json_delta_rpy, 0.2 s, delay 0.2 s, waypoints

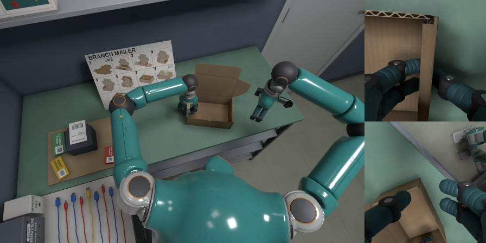R 392 -169 265, -1 0 -100, -94 34 0, 31, tips 0 -24 145, 12 23 147, -12 24 147. L 493 118 53, 0 0 -100, -1 100 0, 5, tips 0 12 145, 12 -11 147, -12 -11 146. Base. Camera -42 102 959, 46 4 -89, 11 -99 1

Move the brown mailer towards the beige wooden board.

{"right": {"position": {"x": 0.2, "y": 0.6, "z": -0.4}, "rotation": {"roll": 0.2, "pitch": 0.2, "yaw": -0.3}, "grip": 0.25, "thumb": {"thumb_x": 0.0, "thumb_y": 0.5, "thumb_z": 0.3}, "index": {"index_x": 0.0, "index_y": 0.3, "index_z": 0.0}, "middle": {"middle_x": 0.0, "middle_y": 0.2, "middle_z": 0.0}}, "left": {"position": {"x": -19.1, "y": 43.1, "z": 81.0}, "rotation": {"roll": 0.0, "pitch": -0.1, "yaw": 0.0}, "grip": 0.18, "thumb": {"thumb_x": 0.0, "thumb_y": 11.6, "thumb_z": -0.1}, "index": {"index_x": 0.0, "index_y": -12.2, "index_z": 0.0}, "middle": {"middle_x": 0.0, "middle_y": -11.8, "middle_z": 0.6}}, "base": {"forward": 0.2, "left": -0.1, "turn_left": 0.0}}
